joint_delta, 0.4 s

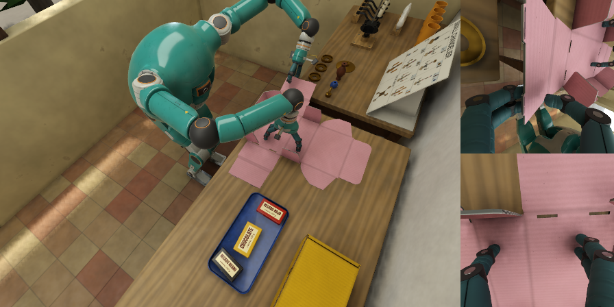R joints 122 46 -80 82 98 -88 -119, 575 -61 17, 0 1 -100, -100 -1 0, 121, tips 0 -69 146, 12 69 147, -12 69 147. L joints 99 99 -69 111 -49 63 -62, 469 241 48, 0 -58 -81, 1 -81 58, 16, tips 0 19 130, 12 -15 131, -12 -15 131. Torso joints 323. Base. Camera 715 -604 785, -32 43 -84, 85 52 -6

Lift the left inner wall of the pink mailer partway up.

R491500494508491512506485t500504501i500495502m500500499 L539484522506474541569495t500494500i500499500m500498499 B500500500
